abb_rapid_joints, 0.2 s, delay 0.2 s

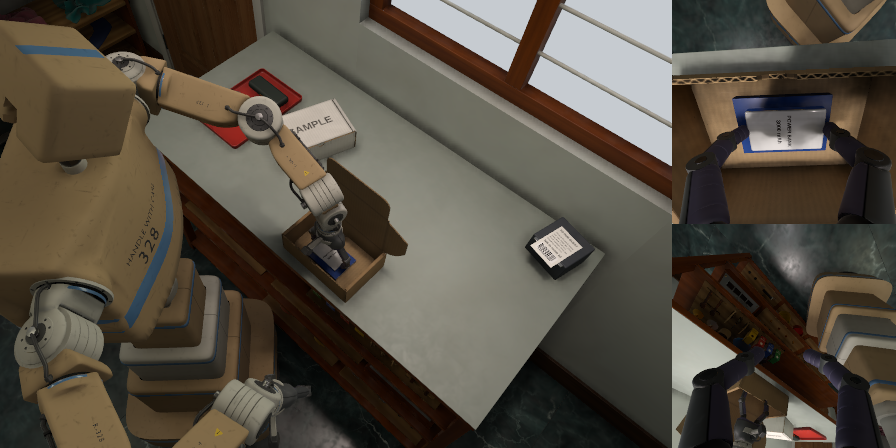R joints 107 63 -121 123 -52 0 -34, 343 -287 147, 14 31 -94, -99 0 -15, 45, tips 0 -31 146, 0 31 146. L joints 84 -9 -122 48 -63 12 107, 454 93 32, 3 4 -100, -69 72 0, 84, tips 0 53 146, 0 -47 147. Torso joints 575. Base. Camera 414 -541 1227, 4 52 -85, 100 -4 2
T_ROB_R: MoveAbsJ [106.8,62.6,-121.0,123.2,-52.3,0.0,-33.7], vmax, fine, tool0;
T_ROB_R: g_MoveTo 45.0;
T_ROB_R: Set_thumb [0.0,-31.0,146.0];
T_ROB_R: Set_index [0.0,30.5,146.4];
T_ROB_L: MoveAbsJ [83.8,-9.5,-122.3,48.1,-62.6,12.0,106.8], vmax, fine, tool0;
T_ROB_L: g_MoveTo 83.8;
T_ROB_L: Set_thumb [0.0,52.9,146.2];
T_ROB_L: Set_index [0.0,-47.5,146.7];
Set_torso [575.2];
Set_base [0.0,0.0,0.0];

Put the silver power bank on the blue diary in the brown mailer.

T_ROB_R: g_MoveTo 45.2;
T_ROB_R: Set_thumb [0.0,-31.2,145.7];
T_ROB_R: Set_index [0.0,30.6,146.3];
T_ROB_L: MoveAbsJ [83.9,-9.4,-122.2,48.3,-62.6,11.9,106.9], vmax, fine, tool0;
T_ROB_L: g_MoveTo 86.1;
T_ROB_L: Set_thumb [0.0,55.1,146.2];
T_ROB_L: Set_index [0.0,-49.7,146.7];
Set_base [-0.1,0.2,0.0];
